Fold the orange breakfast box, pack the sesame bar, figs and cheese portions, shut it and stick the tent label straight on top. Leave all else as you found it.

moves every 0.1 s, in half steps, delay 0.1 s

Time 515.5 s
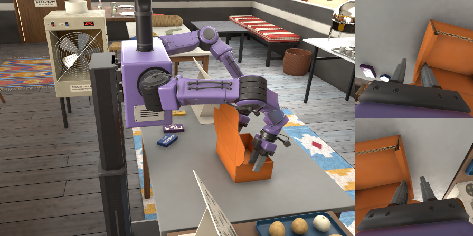C527 R577692521467593484525492404034e559593477 L564692587465594500522508403040e539588630

R506506499
hold
hold
hold
hold
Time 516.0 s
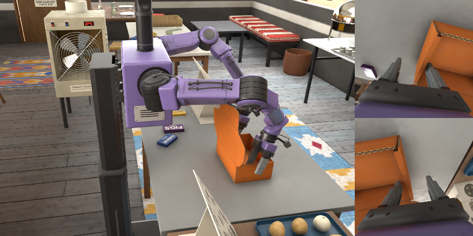C527 R577692520467593482526491404064e559593477 L564692588465594501522509403064e539588630

hold
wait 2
R501500502 L502504499
R500500500 L502502499
hold
hold
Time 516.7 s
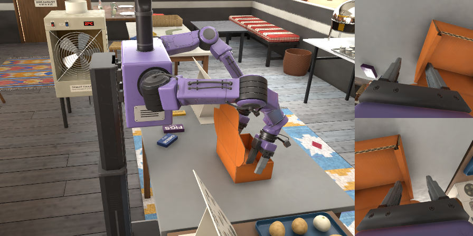C527 R577691520467593483526491404064e559592477 L563692588465594501522509403064e539588630

hold
R504482502 L504480500
R504456500 L504456502
R505430485e476442453 L508426521502496496500
R506420464 L509414546505490492500
R510432428 L516422584509482488500
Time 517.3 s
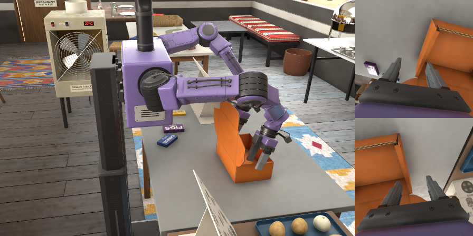C527 R577683519468593483526491404064e556586472 L564683590466594501523509403064e536579634

R514452400 L520440614511476484500
R515468379 L524454635513472483500
R516474380e439482404 L525456642513470483500
R513484417 L524456644515470482500
R507494458 L524456644514470480500e418448569
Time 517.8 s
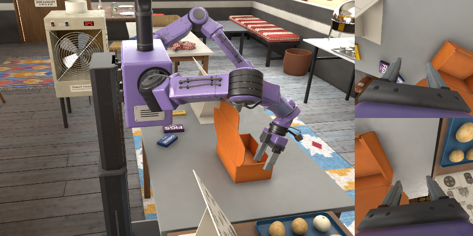C527 R579672496468593483526491404064e547581455 L567669616479598504543513411064e524566649

L524458644514470480500e417452564
L524460647514470480500e419460559
L522460648515472482500
L519460647516472481500
L516460647516470481500
